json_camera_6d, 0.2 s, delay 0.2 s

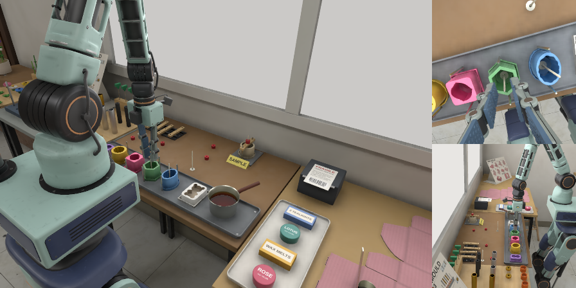R -219 31 973, -2 86 51, 83 30 -47, 24. Base. Camera 634, 3 -86 -52
{"arm": {"position": [-0.219, 0.031, 0.973], "rotation": [0.561, -0.411, 0.719, 0.828, 0.303, -0.472], "gripper": 0.024}, "base": [0.000, 0.000, 0.000]}

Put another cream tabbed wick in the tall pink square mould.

{"arm": {"position": [-0.197, -0.008, 0.958], "rotation": [0.561, -0.411, 0.719, 0.828, 0.303, -0.472], "gripper": 0.031}, "base": [0.000, 0.000, 0.000]}
